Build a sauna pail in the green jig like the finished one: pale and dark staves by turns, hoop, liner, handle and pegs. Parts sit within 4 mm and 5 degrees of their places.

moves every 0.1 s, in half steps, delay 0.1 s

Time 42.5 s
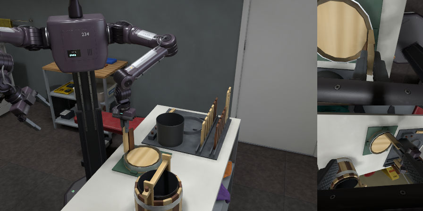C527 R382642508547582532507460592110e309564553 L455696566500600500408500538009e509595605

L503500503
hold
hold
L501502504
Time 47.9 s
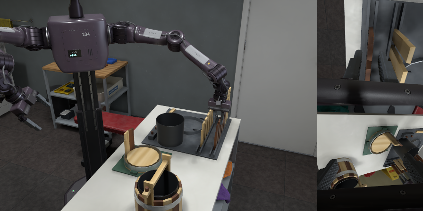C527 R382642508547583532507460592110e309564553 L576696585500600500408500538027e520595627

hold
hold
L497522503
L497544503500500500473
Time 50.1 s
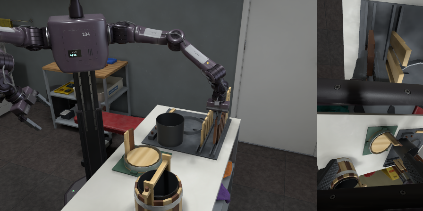C527 R382642508547583532507461592110e309564553 L570694582500600500407500536009e521593631

L391468443500490500500
L383476438501488502500
L379482439501488502500
L379486441500490500500
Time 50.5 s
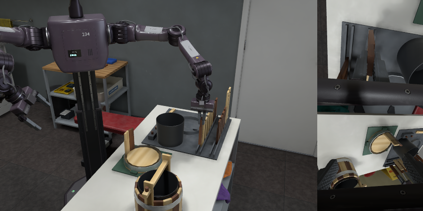C527 R382642508547583532507461592110e309564553 L549689571500600500404500529009e522590634

L377486448500490500500
L374484457500488500500e491492465
L371484467498488501500
L369484472498488501500
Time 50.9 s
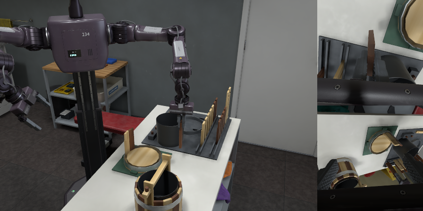C527 R382642508547583532507461592110e309564553 L518686558501600499402501520009e521589628

L367486481501488502500
L367486487501488502500
L368488495501488502500
L366488502500488500500e477498442
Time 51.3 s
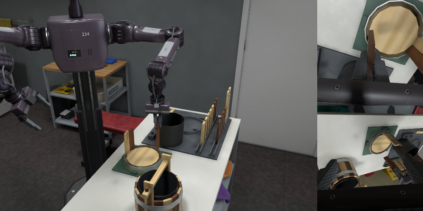C527 R382642508547583532507460592110e309564553 L489683555500600500401500511009e518590619

L365490506500488500500e469488432
L370496507500488500500e462488428
L382510507501488502500e458504430
L401524507501490502500
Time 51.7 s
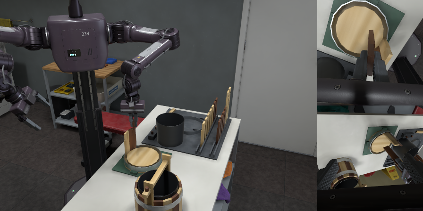C527 R382642508547582532507461592110e309564553 L464683556500600500400500504009e512588609

L441544507
L478558505
L500552506
L505536509
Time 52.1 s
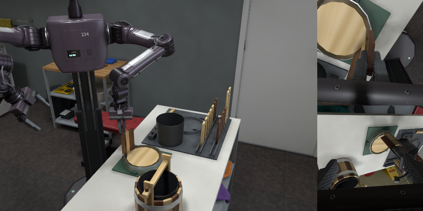C527 R381643508547582532507460592110e309564553 L453694557500600500400500500009e506595600

L504516507
L502504506
hold
hold
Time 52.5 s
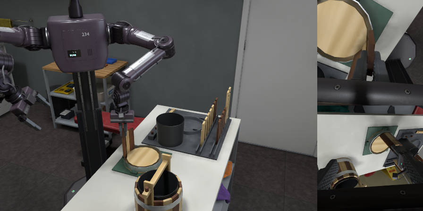C527 R382642508547583532507461592110e309564553 L453696558500600500400500500009e506596600

hold
hold
L503498501
L505500503
hold
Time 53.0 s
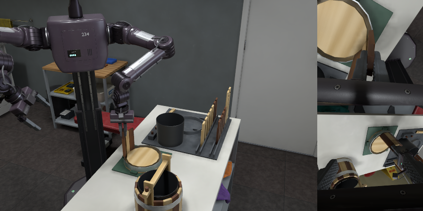C527 R382642508547582532507460592110e309564553 L454696557500600500400500500009e506596600

hold
L503504503
L505508503
L505514503
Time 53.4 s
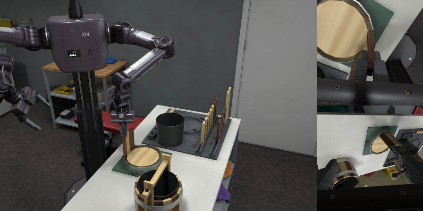C527 R382642508547582532507460592110e309564553 L454697558500600500400500500009e506597600

L503518503
L501524504
L499526503
L499524503499500498500
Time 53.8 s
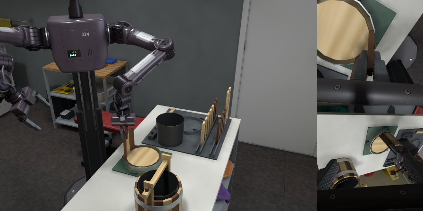C527 R382642508547582532507461592110e309564553 L455702558499600500400499500009e505599600

L501520502
hold
hold
hold
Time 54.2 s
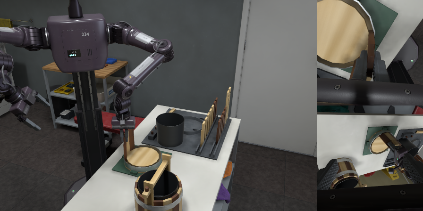C527 R381642508547582532507461592110e309564553 L455705558500600500400500500009e505600600

hold
L501502502500500500518
hold
hold
hold
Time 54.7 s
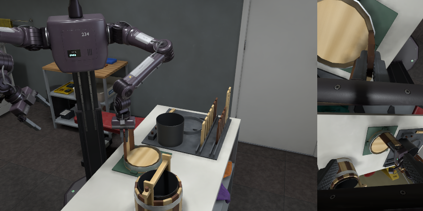C527 R382642508547582532507460592110e309564553 L455705558500600500400500500016e505601599

L501502502
hold
L501488504
L501468504
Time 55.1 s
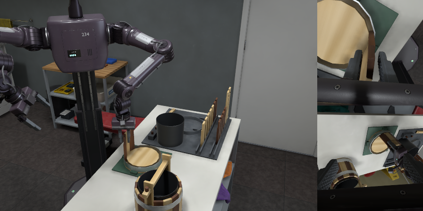C527 R382643508547582532507460592110e309564553 L455706558500600500400500500027e505601599

L506438504e510464505
L516406510
L542400518500504500500
L577418529500510500500
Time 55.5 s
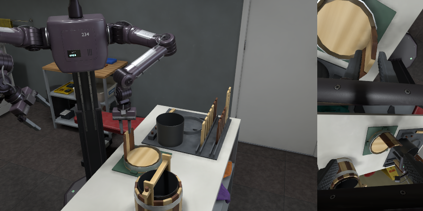C527 R381642508547582532507460592110e309564553 L459688559500600499400500501027e510591605

L605446537500512500500
L619474543500512500500
L624492545502512499500
L624498543502514499500
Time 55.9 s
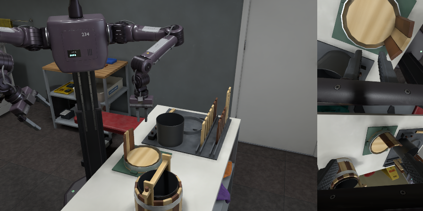C527 R382642508547582532507461592110e309564553 L484680568500600499401500511027e520587628

L623498542500514500500e514496582
L622498544500514500500
L622500544500514500500
L622500544499514498500
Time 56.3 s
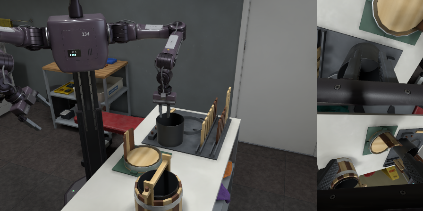C527 R382642508547582532507461592110e309564553 L512680577499600500402499521027e523587646

L622502544499514498500
L621506542501514497500
L619512543501514497500
L617522542500514500500
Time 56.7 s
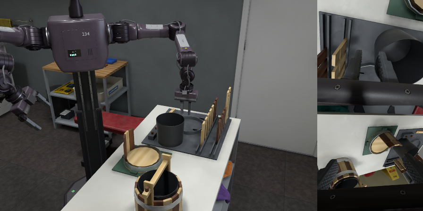C527 R382642508547583532507461592110e309564553 L536682585500600500405500530027e523589653

L605536537500512500500
L581550528499510498500
L550552517
L520542508e503502470
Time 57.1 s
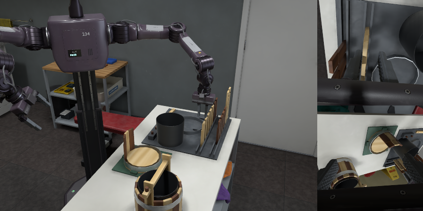C527 R382642508547583532507461592110e309564553 L558692592499600500407499537027e523591650

L501524504
L496506499
hold
hold
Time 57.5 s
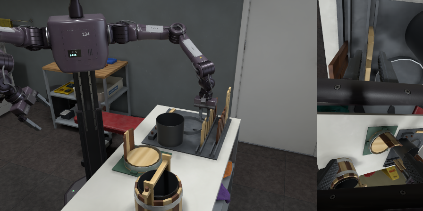C527 R382642508547583532507461592110e309564553 L558696592500600500407500537027e523590648

hold
hold
hold
L494496500
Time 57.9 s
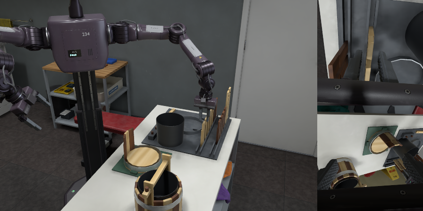C527 R382642508547583532507461592110e309564553 L559696592500600500407500537027e523590648

hold
hold
hold
hold
L499522503
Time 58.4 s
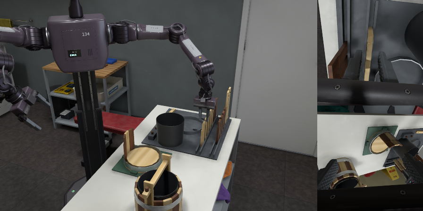C527 R382642508547583532507461592110e309564553 L558696592500600500407500537027e523590648

L498546501500502500473
L498550501
L498540501
L498522501
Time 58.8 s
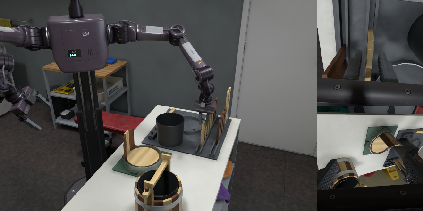C527 R382642508547583532507461592110e309564553 L558704592499600500408500538023e523593644

hold
hold
hold
hold
